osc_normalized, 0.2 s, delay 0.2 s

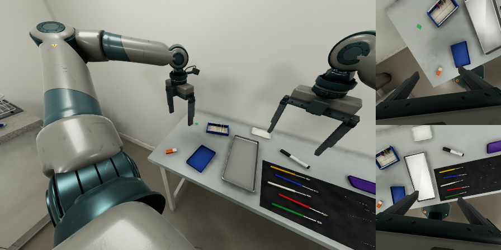R 577 44 257, 0 0 -100, 0 -100 0, 128. L 432 456 209, 0 0 -100, 0 -100 0, 128. Base. Camera 114 63 567, 53 57 -63, 73 -68 0

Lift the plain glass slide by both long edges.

[0.000, 0.003, 0.000, 0.000, 0.000, 0.000, -1.00, 0.000, 0.003, -0.001, 0.000, 0.000, 0.000, -1.00, 0.000, 0.331, 0.000]
